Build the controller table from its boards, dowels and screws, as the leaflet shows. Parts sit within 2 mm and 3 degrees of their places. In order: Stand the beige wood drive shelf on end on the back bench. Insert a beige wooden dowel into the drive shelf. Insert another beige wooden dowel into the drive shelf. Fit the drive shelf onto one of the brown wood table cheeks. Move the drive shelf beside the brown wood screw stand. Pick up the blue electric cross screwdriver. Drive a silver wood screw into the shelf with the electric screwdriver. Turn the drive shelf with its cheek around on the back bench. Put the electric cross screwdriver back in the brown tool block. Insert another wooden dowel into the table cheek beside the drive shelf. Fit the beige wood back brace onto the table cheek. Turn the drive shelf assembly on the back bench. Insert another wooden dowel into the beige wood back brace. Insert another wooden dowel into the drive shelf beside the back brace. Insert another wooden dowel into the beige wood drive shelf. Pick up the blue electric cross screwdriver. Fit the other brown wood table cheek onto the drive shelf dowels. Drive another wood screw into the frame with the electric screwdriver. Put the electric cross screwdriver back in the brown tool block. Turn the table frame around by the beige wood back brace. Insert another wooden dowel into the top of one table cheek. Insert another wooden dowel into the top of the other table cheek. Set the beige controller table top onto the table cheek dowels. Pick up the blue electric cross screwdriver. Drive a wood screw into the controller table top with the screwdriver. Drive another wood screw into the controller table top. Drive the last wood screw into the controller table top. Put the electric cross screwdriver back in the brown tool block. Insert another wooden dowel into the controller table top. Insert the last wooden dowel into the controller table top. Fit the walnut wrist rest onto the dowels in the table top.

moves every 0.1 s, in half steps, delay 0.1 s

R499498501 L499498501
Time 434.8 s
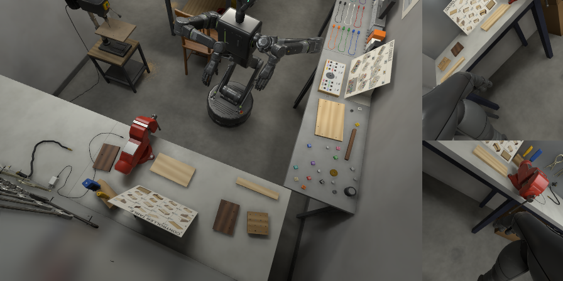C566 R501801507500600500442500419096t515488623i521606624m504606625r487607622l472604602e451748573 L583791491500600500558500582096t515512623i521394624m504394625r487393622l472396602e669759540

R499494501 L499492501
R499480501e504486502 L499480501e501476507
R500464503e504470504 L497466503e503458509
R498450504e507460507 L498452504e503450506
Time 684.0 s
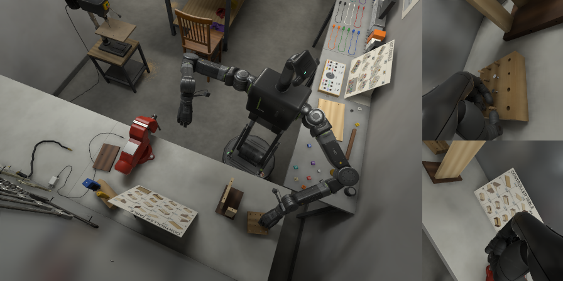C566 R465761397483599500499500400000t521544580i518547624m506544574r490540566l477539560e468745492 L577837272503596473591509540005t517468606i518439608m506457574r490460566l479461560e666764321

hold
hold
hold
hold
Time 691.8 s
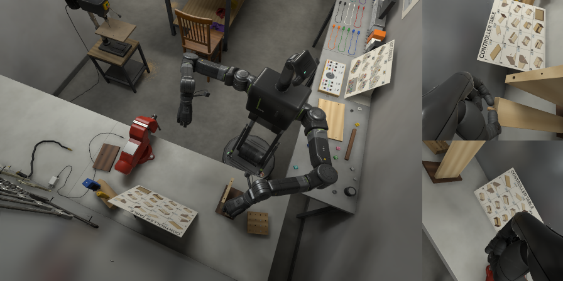C566 R465761397483599500499500400000t521544580i518547624m506544574r490540566l477539560e468745492 L522772281495595470597512523003t516466605i518442608m506455563r490457556l478459551e625739315

hold
L504494499t501502500i500501500
L506486500
L507478499t501501501i500500499m500502511r500503510l501502508
L508476500t501496499i501502498m500502510r500503509l501502507
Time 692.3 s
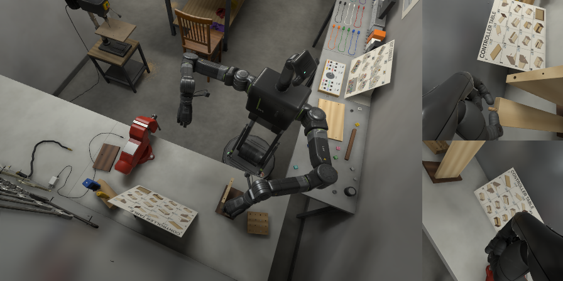C566 R465761397483599500499500400000t521544580i518547624m506544574r490540566l477539560e468745492 L523772281495595470597512523006t517469605i518441608m506455563r490457556l478459551e625739315

L506482500t500499501i500498501m500500509r500502508l501502507
Lt500499500i500501500m500499503r500500502l500500502
L503496500t500500501i499498501r500500501l500500501
hold
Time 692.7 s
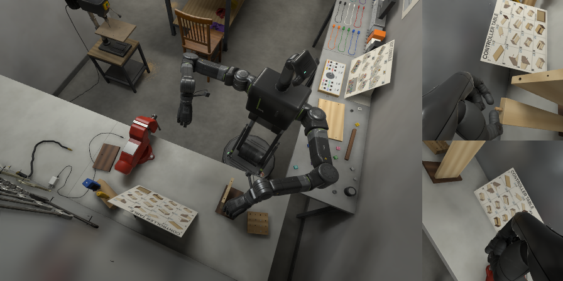C566 R465761397483599500499500400000t521544580i518547624m506544574r490540566l477539560e468745492 L523769281495595470597512523004t518467606i519441607m507456574r490460566l479461559e625737315

Lt500496501i501504501
Lt500495500i501505500
Li501505500
Li500505500
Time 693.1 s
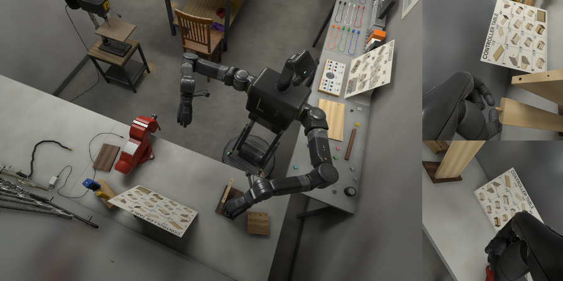C566 R465761397483599500499500400000t521544580i518547624m506544574r490540566l477539560e468745492 L523768281495595470597512523000t518463607i519444608m507456574r490460566l479461560e625737315

Lt500499500i500505500
Lt500498500
Lt500497500
Lt500496500
L504504502t500496498i501505497
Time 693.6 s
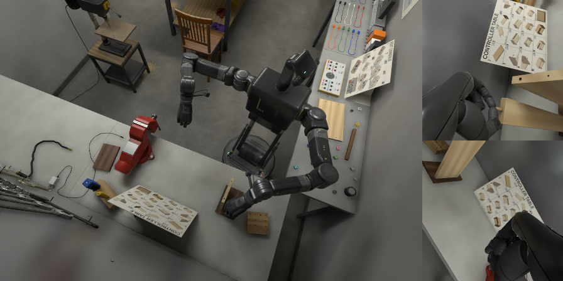C566 R465761397483599500499500400000t521544580i518547624m506544574r490540566l477539560e468745492 L523768281495595470597512523000t518461607i519448609m507456574r490460566l479461560e625737315

L506514500t502487491i503514490m500500498r500499498l500500498
L504524499t503478483i505521482m500500497r500500497l501500497
L504534499t504476481i506523480m500500497r500500497
L506544497m500500497r500500497l501499497
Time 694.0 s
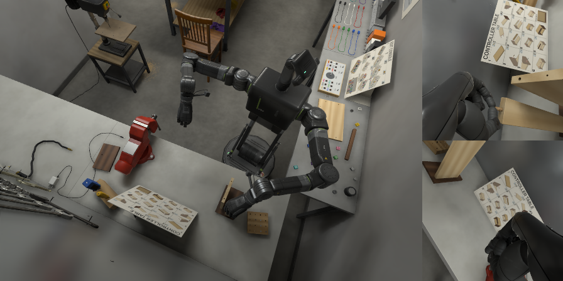C566 R465761398483599500499500400000t521544580i518547624m506544574r490540566l477539560e468745492 L523769281494595470596514523000t517460606i519448608m507456572r490460564l479461557e625738315

L506554494i506524480m500500497r500500497
L506560494m500500497r500500497l500500498e503518497
L506564494m500500497r500500497l500500498e500516497
L506562494
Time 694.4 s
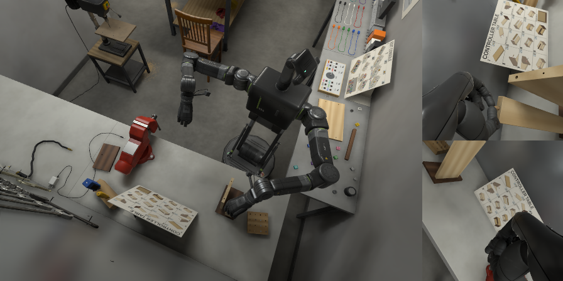C566 R466761398483599500499500400000t521544580i518547624m506544574r490540566l477539560e468745492 L524771281492595469596515523000t517459605i519446607m507456568r490460560l479460554e626739314

Lt504477484i506525482m500500497r500499497l500499498
hold
Lt504478485m500500497l500499498
Lm500499498r499499499
L503552494
L502540496
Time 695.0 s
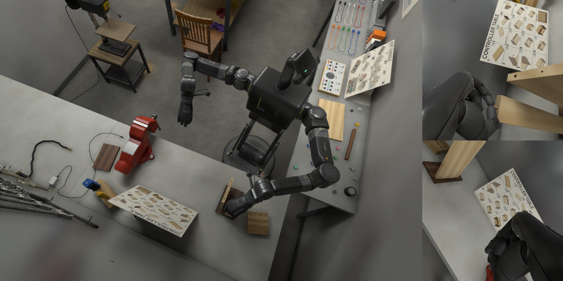C566 R466761398483599500499500400000t521544580i518547624m506544574r490540566l477539560e468744492 L524771281492595469596516523000t517459604i519445606m507456563r490459557l478459551e627739314

L502526496r500498499l500499500
L500512497
L499502499t503483489i504520488r500499500
L500500500t501493496i501507496r500501500l500501500
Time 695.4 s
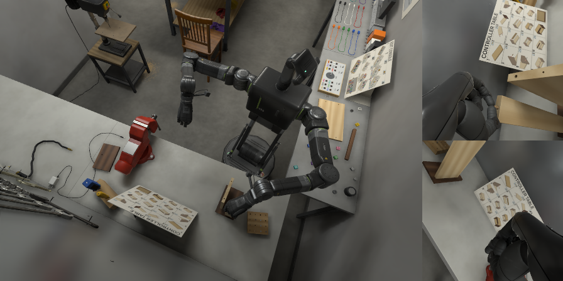C566 R465761397483599500499500400000t521544580i518547624m506544574r490540566l477539560e468744492 L524771281494595470596514523000t517459605i519446607m507455563r490457556l478458551e626739314

Lt500500498i500498498
Lt500501498i500497498r500501500
Lt500502499i500497499
Lt500502500i500496500
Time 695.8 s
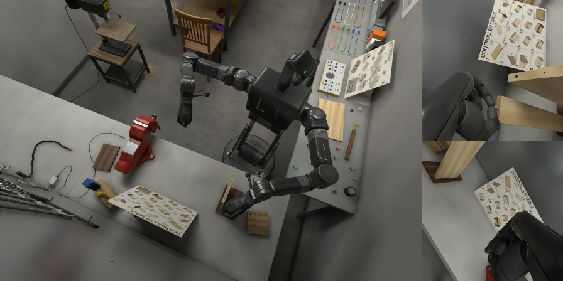C566 R465761397483599500499500400000t521544580i518547624m506544574r490540566l477539560e468744492 L523771281495595470597512523000t517460604i519446606m507455563r490458556l478459551e625738314

Lt500503500i499496500
Lt500503501i499497501m500501502r500501502l501500501
Lt500503501i499498501m500501506r500503503l501501503
Lt500503501m500502507r500501506
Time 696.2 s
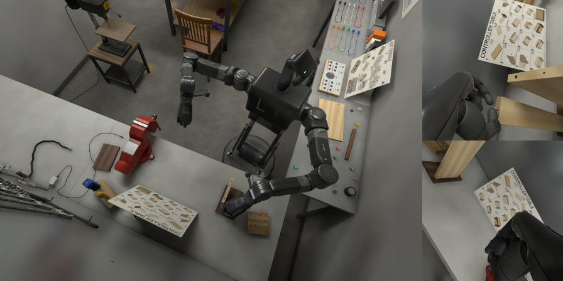C566 R465761397483599500499500400000t521544580i518547624m506544574r490540566l477539560e468744492 L523771281495595470597512523000t517464604i518441606m507455564r490459557l478459551e625738314

Lt500502501i500499501m499501507r500500504l501501505
L503488500501500499500t500502501i500499501m499500505r500500503l500500504
L501478501503500497500m500500502r500500502l500500503
L500472503503500497500m500499502r500500502l500500502
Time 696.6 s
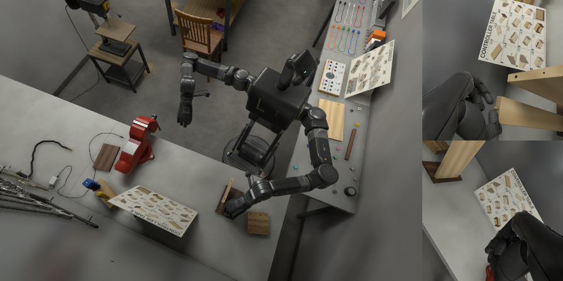C566 R465761397483599500499500400000t521544580i518547624m506544574r490540566l477539560e468744492 L523771281496595471597512523003t517466606i518439608m506457572r490460562l479460556e625738315

L500476503502500496500r500500502
L501484501r500500502l500500501
Lr500500502
L503498500l500501501
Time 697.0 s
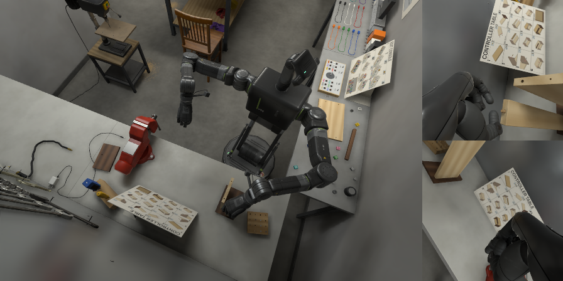C566 R465761397483599500499500400000t521544580i518547624m506544574r490540566l477539560e468744492 L523766281498596472597509523004t517467606i518439608m506456574r490460565l478460558e623736315

hold
hold
Ll501500500
hold
L506498500
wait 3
